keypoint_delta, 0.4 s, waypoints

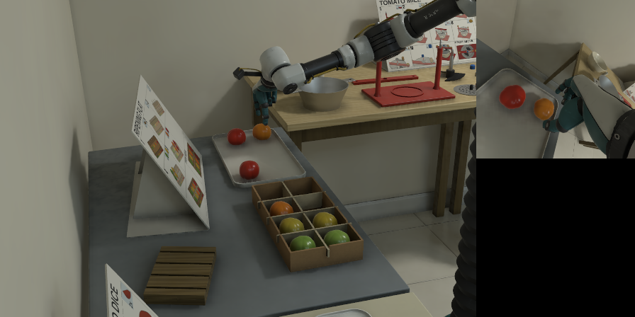R 41 671 1763, -1 100 0, -23 0 97, 46, tips 15 5 125, 15 88 126, 6 44 74, -10 40 66, -22 39 59. Base. Camera 749, -2 42 91, 100 5 0

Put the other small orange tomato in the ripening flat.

R499503500500499505501499496t500500500i500500500m500500500r500500500l500500500 B500500500
